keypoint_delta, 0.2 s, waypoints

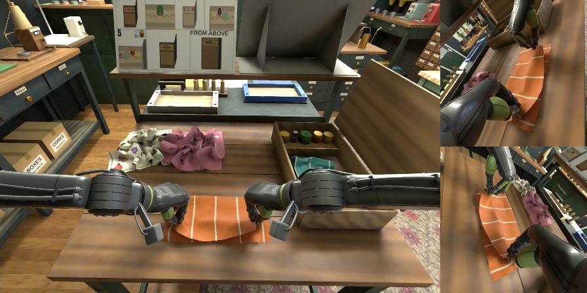R 99 489 288, -1 100 0, -71 -1 71, 0, tips 14 40 125, 21 51 126, 4 49 126, -13 47 122, -28 49 110. L -106 489 283, -1 100 2, -71 1 -71, 0, tips 14 -42 125, 21 -47 125, 4 -49 126, -13 -47 122, -28 -49 109. Base. Head 0 40. Camera 538, 1 65 76, 100 -1 0

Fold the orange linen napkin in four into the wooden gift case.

R503509494502500502502500502t504533484i498481491m501490494r500500500l500500500 L498509495502500500502500500t505469484i498515492m500511494r500499500l500500500 B500500500
